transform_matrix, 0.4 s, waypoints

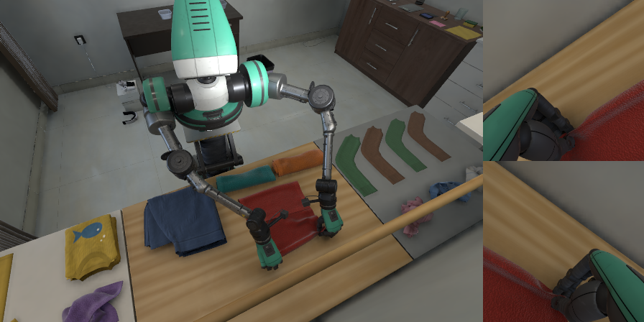R 686 64 817, -3 9 -100, 99 11 -2, 0, tips 16 35 125, 21 50 126, 6 50 125, -13 47 121, -28 48 109. L 653 295 817, 0 -10 -100, -99 -12 1, 0, tips 15 -35 124, 21 -51 126, 2 -49 125, -12 -47 121, -28 -49 109. Base. Camera 862 -130 1738, -57 20 -80, 32 95 1
right matrix: -0.108 0.994 -0.027 0.686 0.990 0.110 0.089 0.064 0.092 -0.017 -0.996 0.817; gripper: 0.000; thumb: 0.016 0.035 0.125; index: 0.021 0.050 0.126; middle: 0.006 0.050 0.125; ring: -0.013 0.047 0.121; little: -0.028 0.048 0.109
left matrix: 0.118 -0.993 -0.001 0.653 -0.988 -0.118 -0.099 0.295 0.098 0.013 -0.995 0.817; gripper: 0.000; thumb: 0.015 -0.035 0.124; index: 0.021 -0.051 0.126; middle: 0.002 -0.049 0.125; ring: -0.012 -0.047 0.121; little: -0.028 -0.049 0.109
base: 0.000 0.000 0.000

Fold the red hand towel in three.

right matrix: -0.088 0.996 0.012 0.686 0.992 0.087 0.090 0.063 0.088 0.020 -0.996 0.827; thumb: 0.020 0.072 0.107; index: 0.019 0.029 0.115; middle: 0.005 0.040 0.120; ring: -0.012 0.047 0.122
left matrix: 0.089 -0.995 0.039 0.660 -0.991 -0.092 -0.093 0.296 0.096 -0.030 -0.995 0.830; thumb: 0.020 -0.072 0.107; index: 0.018 -0.029 0.115; middle: 0.005 -0.039 0.120; little: -0.028 -0.050 0.109
base: -0.001 0.001 0.001
